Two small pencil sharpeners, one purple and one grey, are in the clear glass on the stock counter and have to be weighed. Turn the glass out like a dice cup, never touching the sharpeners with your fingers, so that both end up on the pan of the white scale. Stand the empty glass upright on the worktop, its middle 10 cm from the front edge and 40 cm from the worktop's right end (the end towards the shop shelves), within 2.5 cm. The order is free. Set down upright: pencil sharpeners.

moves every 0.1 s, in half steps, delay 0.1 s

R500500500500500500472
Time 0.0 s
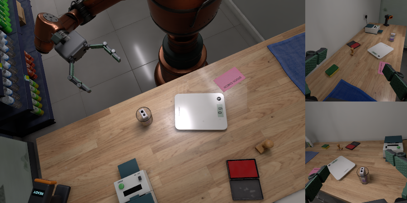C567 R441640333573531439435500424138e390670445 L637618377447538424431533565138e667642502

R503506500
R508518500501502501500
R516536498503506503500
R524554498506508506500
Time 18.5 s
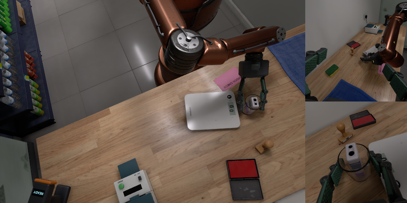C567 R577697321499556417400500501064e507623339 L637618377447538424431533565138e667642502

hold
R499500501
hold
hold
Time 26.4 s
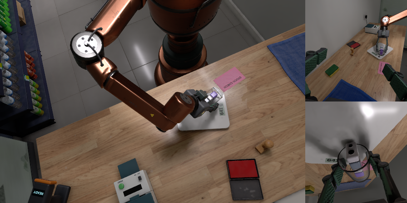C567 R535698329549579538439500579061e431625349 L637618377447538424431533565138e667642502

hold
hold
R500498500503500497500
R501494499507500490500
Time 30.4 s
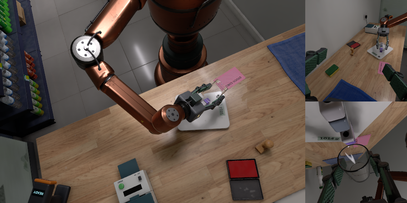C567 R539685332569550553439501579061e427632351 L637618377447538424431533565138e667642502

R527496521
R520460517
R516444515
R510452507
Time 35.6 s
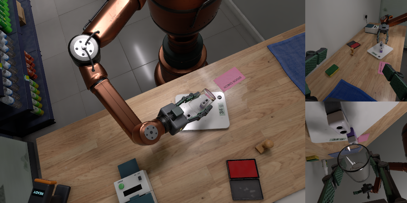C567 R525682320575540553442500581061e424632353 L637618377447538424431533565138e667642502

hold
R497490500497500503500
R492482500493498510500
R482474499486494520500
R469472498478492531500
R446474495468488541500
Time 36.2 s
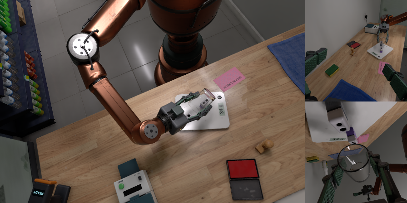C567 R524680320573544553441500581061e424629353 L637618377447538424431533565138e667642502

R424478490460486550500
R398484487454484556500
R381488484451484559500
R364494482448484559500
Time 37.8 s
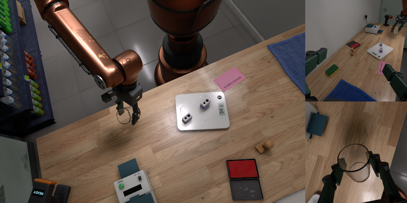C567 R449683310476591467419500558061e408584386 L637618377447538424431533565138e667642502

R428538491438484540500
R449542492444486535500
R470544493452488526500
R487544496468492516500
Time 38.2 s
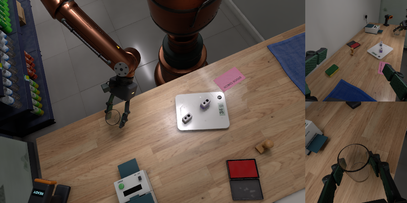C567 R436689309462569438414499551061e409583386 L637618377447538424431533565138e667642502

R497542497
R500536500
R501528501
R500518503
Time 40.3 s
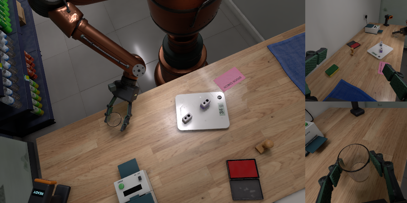C567 R434697308460556427412499548077e410592377 L637618377447538424431533565138e667642502

hold
R500496503500500500522
R500482503501500499500
R501460507
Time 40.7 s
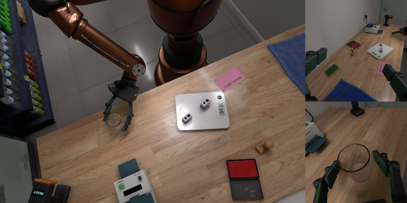C567 R434697308460556427412499548089e410592377 L637618377447538424431533565138e667642502

R503426508
R503396511
R506374511
R504370513
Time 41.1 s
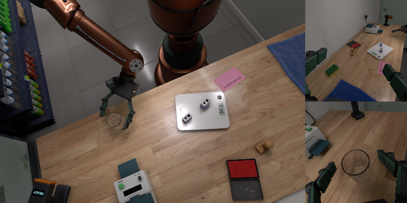C567 R434689309460556428412499548110e409586383 L637618377447538424431533565138e667642502

R506386511
R504408507
R503444506
R501470501499500499500
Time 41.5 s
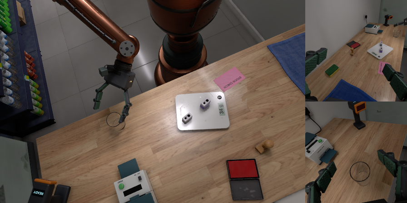C567 R435671311460556428412499548110e409575396 L637618377447538424431533565138e667642502

hold
R500496500
hold
hold
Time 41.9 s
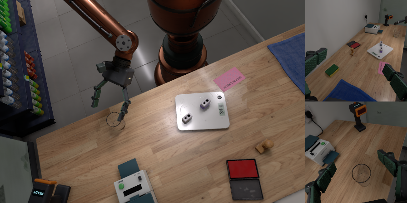C567 R436667311460556428412500548110e409573399 L637618377447538424431533565138e667642502

hold
hold
hold
hold
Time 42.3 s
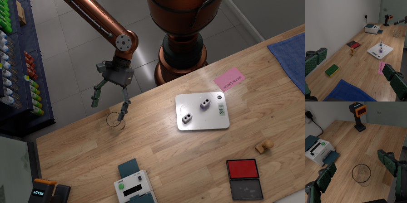C567 R436667311460556427412500548110e409573399 L637618377447538424431533565138e667642502

hold
hold
hold
hold
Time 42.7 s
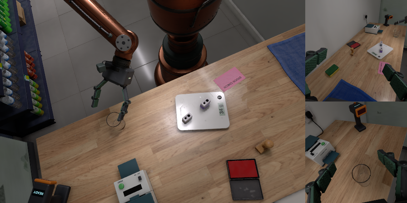C567 R435667311460556427412500548110e409573399 L637618377447538424431533565138e667642502

done
